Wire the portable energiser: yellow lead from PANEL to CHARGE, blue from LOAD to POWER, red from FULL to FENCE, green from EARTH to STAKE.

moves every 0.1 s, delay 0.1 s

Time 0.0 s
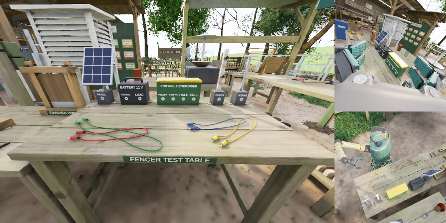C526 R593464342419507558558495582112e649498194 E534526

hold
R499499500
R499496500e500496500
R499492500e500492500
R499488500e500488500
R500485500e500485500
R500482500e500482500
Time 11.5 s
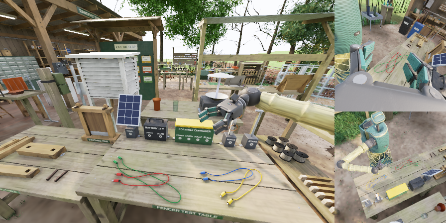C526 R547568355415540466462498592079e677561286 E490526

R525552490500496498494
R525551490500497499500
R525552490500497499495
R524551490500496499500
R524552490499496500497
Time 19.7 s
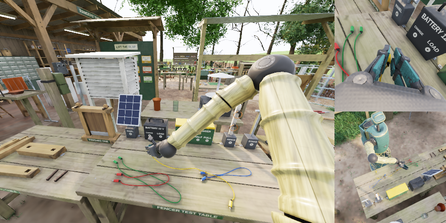C526 R469635390451561562579500561013e585512350 E490526

R451503527505524502500
R451503527506524502500
R451504528508524502500e425526512
R451505529509524502500
R451507531509523501500
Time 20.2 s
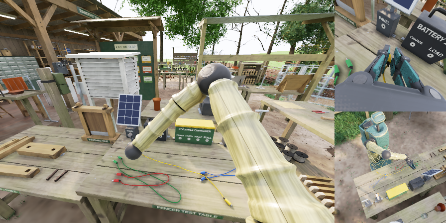C526 R440636406485551585598500518013e535522358 E490526

R451508532510522501500
R454509533510519500500
R459512535508515500500
R469512534506510500500
R482511529503505500500
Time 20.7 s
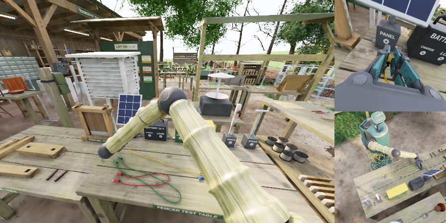C526 R418641422511539591599500488013e507540357 E490526

R493508520
R499504510
hold
hold
hold
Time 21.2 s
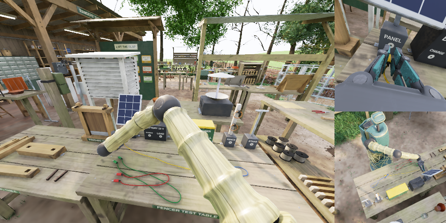C526 R415644429514538592599500485013e501548357 E490526

hold
hold
R500500500
R501501500
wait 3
R501500504
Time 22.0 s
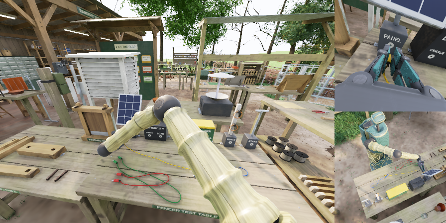C526 R415645429514538592599500485013e501548357 E490526

R501501509500501500500
R502502512500504500500e494506499
R502502513501506500500
R501502512501505500500
R502502511500504500500
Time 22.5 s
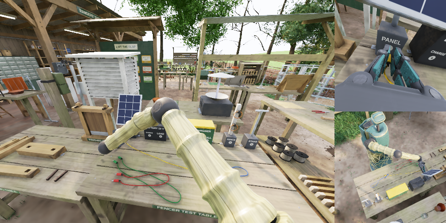C526 R416645434519537591598500479013e499551357 E490526

R502500509
R501499506500501500500
hold
R500500501
hold
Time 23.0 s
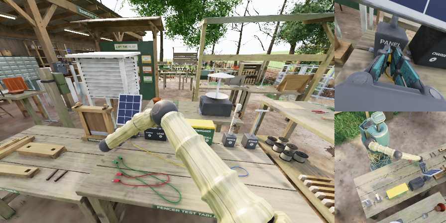C526 R417646438522537590597500476013e498554358 E490526

R500500500
hold
hold
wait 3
R500500502
R500500504
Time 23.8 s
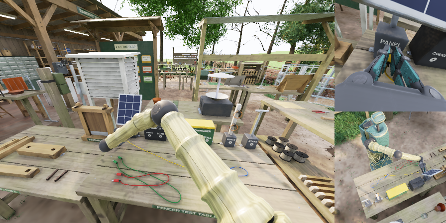C526 R417646438522537590597500476013e498554358 E490526

R500499505
R500499506
R501499506
R502499509
R502499511
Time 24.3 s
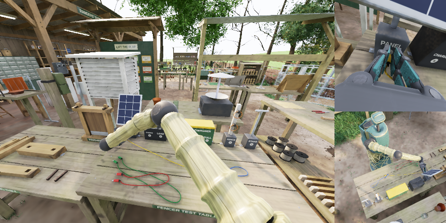C526 R416646440522538590597500476013e498555358 E490526

R503500513
R504500515
R505500517
R507500517
R507500515
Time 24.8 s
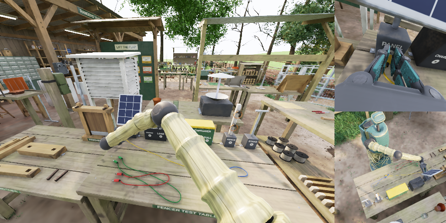C526 R416646441522540589597500477014e499555359 E490526

R505500512
hold
hold
R503499507
R502499502
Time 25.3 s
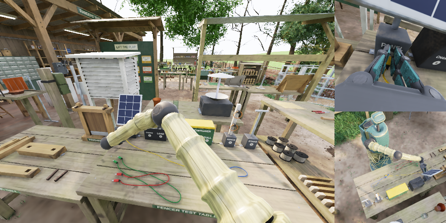C526 R416646442521539589597500477013e499556359 E490526

R501499498
R499500494
R499500494
hold
R499500499
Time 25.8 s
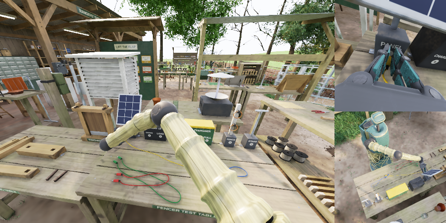C526 R416646440522537590597500476013e498555358 E490526

hold
R500499500
hold
R501500500
hold
hold
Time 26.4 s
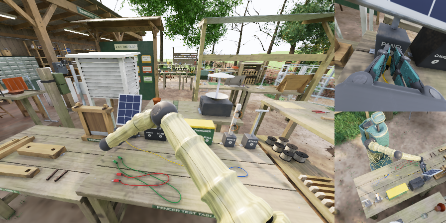C526 R416646440522537590597500476013e498555358 E490526

hold
R501499500500498500500
R502499500499496500500
R502499501499495500500
R502499501499495500500
R501500500499495500500
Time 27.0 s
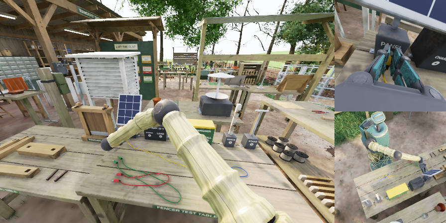C526 R417645440518538591598500481013e500553359 E490526

R501499500499496500500
hold
hold
hold
hold
R500500500
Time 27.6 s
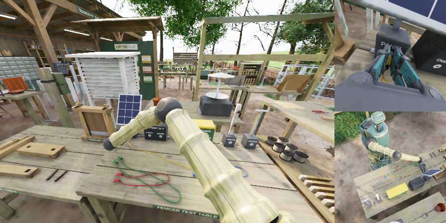C526 R417645440513539591599500486013e503551359 E490526

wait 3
R500499502
R500499504
R501500505
R501500506
hold
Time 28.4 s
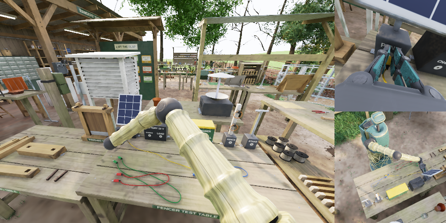C526 R417645442513539591599500486013e503552360 E490526

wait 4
R501500503
R501500504
R501500506
R501500506
R501500506
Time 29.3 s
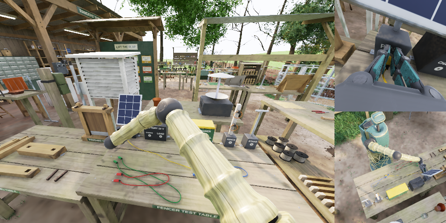C526 R417645443513539591599499486013e503552360 E490526

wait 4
R500500503
R500500500501500500512
hold
R500499500500500500500
hold
hold
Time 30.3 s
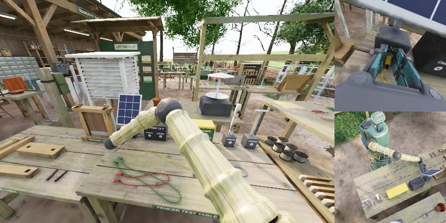C526 R417645442513539591599500486025e503552360 E490526

R499500499
R499500498
R499500496501500500500
R500500495
R499500496501500500500
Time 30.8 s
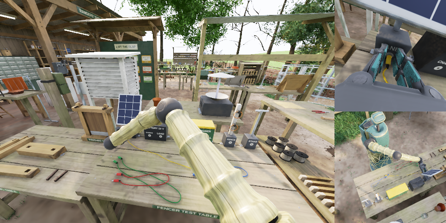C526 R417645441513539591599500486025e503552359 E490526

R499500497501500500500
hold
hold
hold
hold
hold
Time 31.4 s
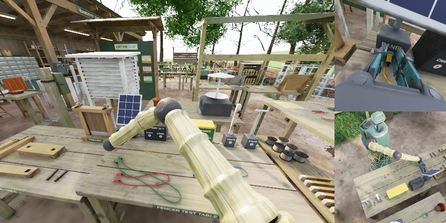C526 R417645440513537592599500486025e502552359 E490526

R500500500500500500475
hold
hold
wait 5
R501500503
R501500506
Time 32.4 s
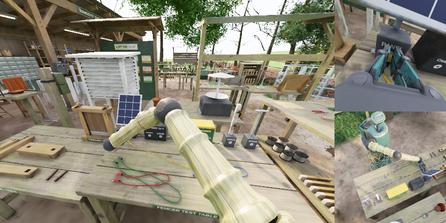C526 R417645440513537592599500486013e502552359 E490526

R502500509
R502500511
hold
hold
hold
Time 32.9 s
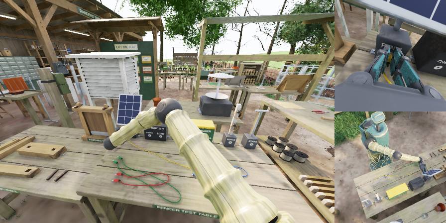C526 R417645442513539591599500486013e503552360 E490526

R502500508
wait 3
R502500509
R502500510
hold
hold
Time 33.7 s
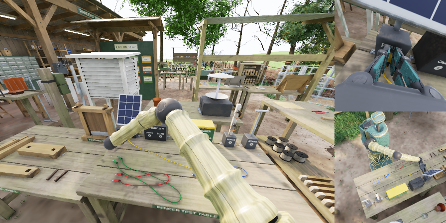C526 R417645442513539591599499486013e503552360 E490526

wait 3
R502500507
R501500504
R501500501e496498498
R501500498
hold
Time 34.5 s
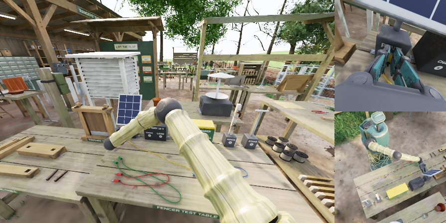C526 R417646441512538592599500487013e503552359 E490526

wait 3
R500500498
hold
hold
R500500498500501500515
hold
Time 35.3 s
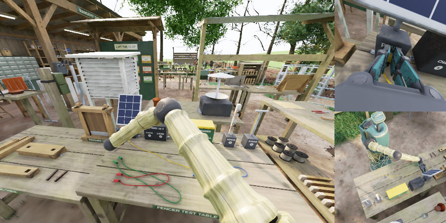C526 R417646441512537592599500487013e502552359 E490526

hold
hold
R502495493499499500500
R505487480499498500500
R513479470496492500500
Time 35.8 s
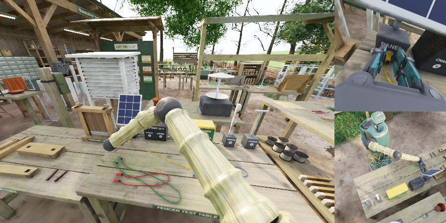C526 R418644439512538592599500487028e503551359 E490526

R524478465490482501500
R532481468486474500500
R533486472485471499500
R531490476485471497500
R529492478486471495500e568469492
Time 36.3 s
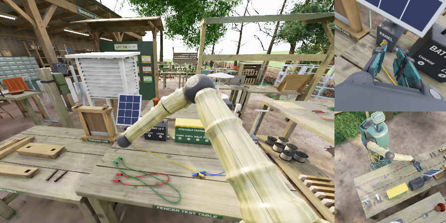C526 R433635421475557578595500531028e539525360 E490526

R529492479488470495500e558469487
R529493480489469494500
R529495481490469493500
R528496481492468493500
R527495480494468494503
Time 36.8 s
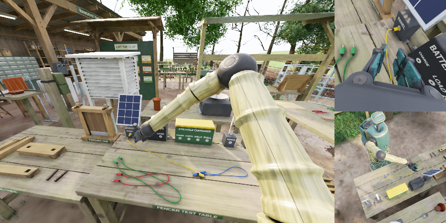C526 R447631412450572548568499573028e559511353 E490526

R529495480495468493500
R530496481496468493504e475466471
R530496480497468493500
R533498480498468494503
R533498480499468496500
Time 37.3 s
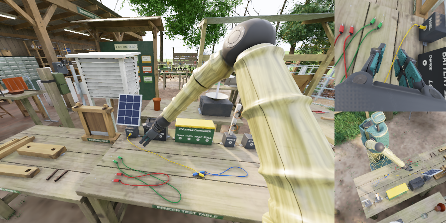C526 R464629400442581507510499599037e554493338 E490526

R533498480499467497504
R533499480500467497500
R534499480500466498504
R535499481499467500500
R536500482498467501504
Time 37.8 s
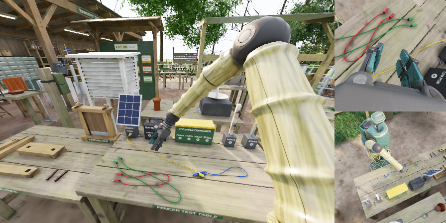C526 R480628390449583477457499590045e560493338 E490526

R536500482498467502500
R536499482497467502505
R536499483496468502500
R537500484495467502503
R537501485493468503500
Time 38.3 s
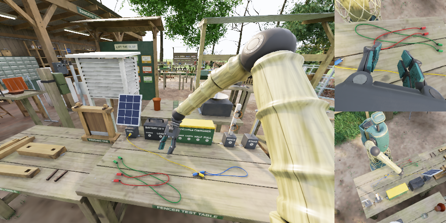C526 R499627381468579448414499551056e570497342 E490526

R536501486492468502503
R536502487491468501500e501515513
R535502487490468500500
R536503487489468500500
R535503488488469498504
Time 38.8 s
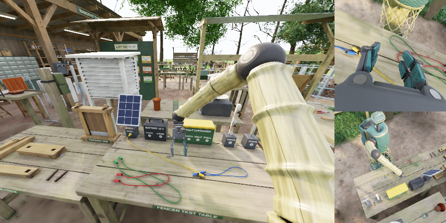C526 R521629373507567426401499490060e571506348 E490526

R535504488488469496500
R534505487487470495500
R534506487487470493500e481510509
R536509486488471492500
R538512484489473491500
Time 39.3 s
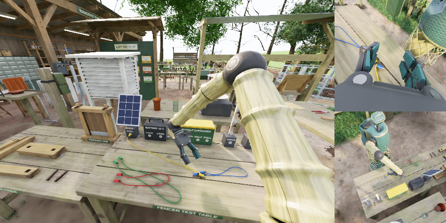C526 R537631367548550428417500444064e564510352 E490526

R534515485491480492500
R525518488495489496500
R516515493
R507507497
hold
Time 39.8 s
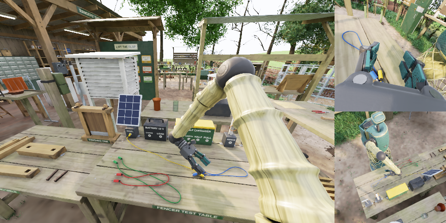C526 R551639361568538437432499426064e559514355 E490526

hold
hold
hold
R495501504500499499500e498504502
R490503508500498499489
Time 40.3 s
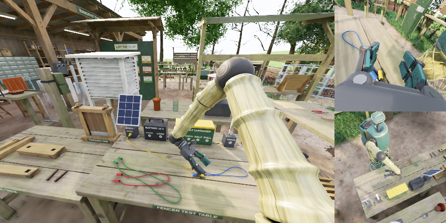C526 R550639362569538438433500426064e559515355 E490526

R487505512500496500500
R485506514500495500479
R484509514500493500500
R484512514500492500489
R486514513501492500500
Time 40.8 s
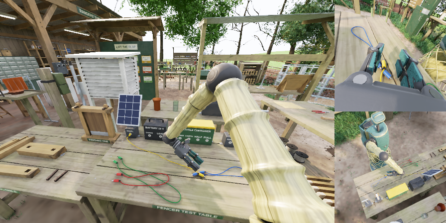C526 R543642368574537444440500420039e552519358 E490526

R488516511501493500488
R490518509500495500500e488517508
R492518508
R495518505
R497515503
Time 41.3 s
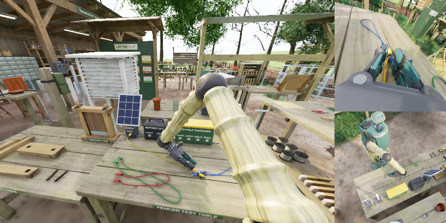C526 R538652373579537451447500415022e543527361 E490526

R498511501
R500507500
R501504500
R500501500
hold
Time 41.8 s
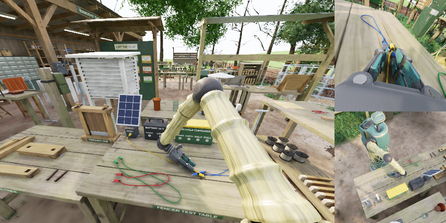C526 R537656374579537451447500415021e541532363 E490526

hold
hold
R500500500500500500478
hold
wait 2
R500497499
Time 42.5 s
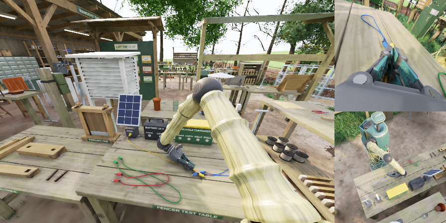C526 R537656374579537451447500415003e541532363 E490526

R500492500
R499485501e505489496
R499478502e506485494
R498473504500499500500e504481491
R497471507500498500500e502481490
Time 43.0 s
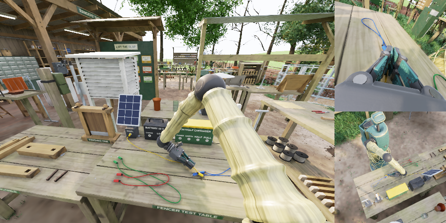C526 R537650374579537451447500415003e543527361 E490526

R496472511500495500500e498482490
R496474514500490499500e493482490
R496479515500485499500e490484490
R496485515500483500500
R497489515500484500500
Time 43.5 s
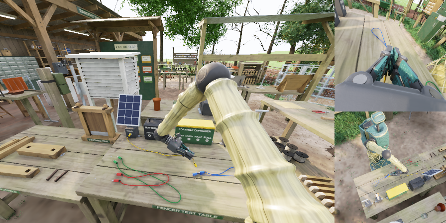C526 R535636380585538462459500409003e541518356 E490526

R497494515500485500500
R498498514500488500500
R500500512500492500500
R501501508
R500501504
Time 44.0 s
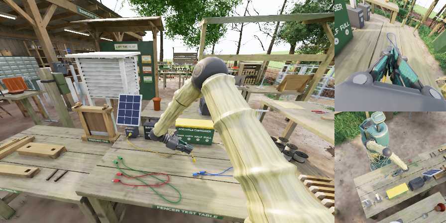C526 R534633388591537483482500402003e537514353 E490526

hold
hold
hold
hold
R500500500
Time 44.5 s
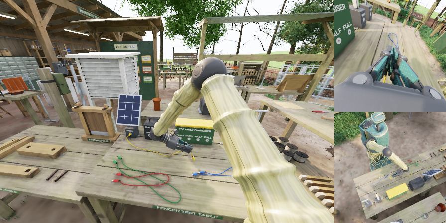C526 R534634389591538484483500402003e537514354 E490526

hold
hold
hold
hold
hold
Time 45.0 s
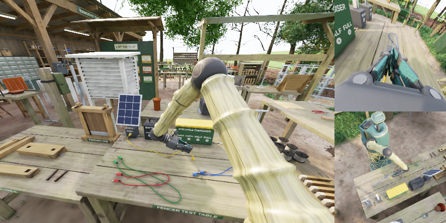C526 R534634389591538484483500402003e537514354 E490526

hold
hold
R498505500e500506504
R495511501e497510506
R491517502e492515507
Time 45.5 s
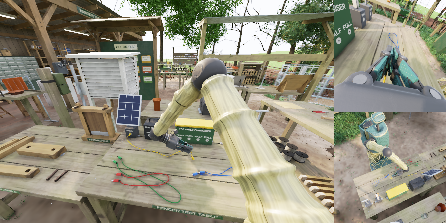C526 R534635389591538484482500402003e537515354 E490526

R488520502e489518508
R487520503e488519508
R487521503e488519508
R486521503e487519507
R485520503e487519507
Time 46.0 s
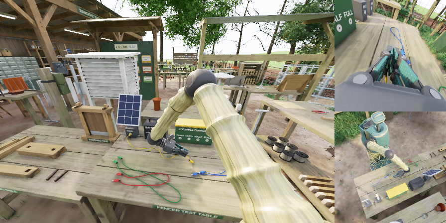C526 R528645390591537484482500402003e531525358 E490526

R485518504e487518506
R485516503e487516504
R487512502e490513503
R491507501e494509502
R496503501e497504501
